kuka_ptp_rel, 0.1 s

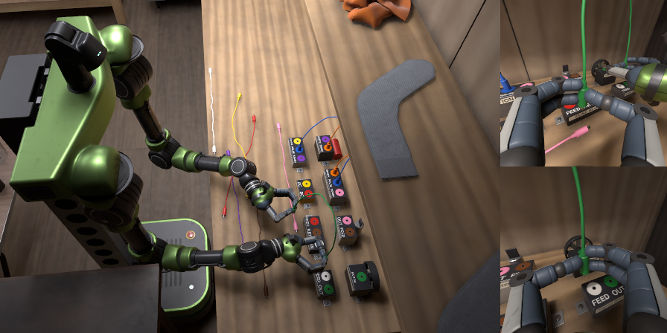R joints 13 -4 115 52 -38 40, 651 -324 124, 91 -40 -2, -40 -91 7, 3, tips 0 -9 123, 12 10 130, -12 12 131. L joints -30 3 108 62 -46 32, 581 -149 127, 87 -50 -3, -50 -86 -7, 3, tips 0 10 124, 12 -9 130, -12 -12 131. Torso joints 520. Base. Camera 373 -755 1284, 5 57 -82, 100 -10 0

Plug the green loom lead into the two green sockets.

R: PTP_REL {A1 0.44, A2 2.61, A3 -3.59, A4 1.49, A5 0.23, A6 -1.69}
R: GRIP(0.0)
L: GRIP(0.0)
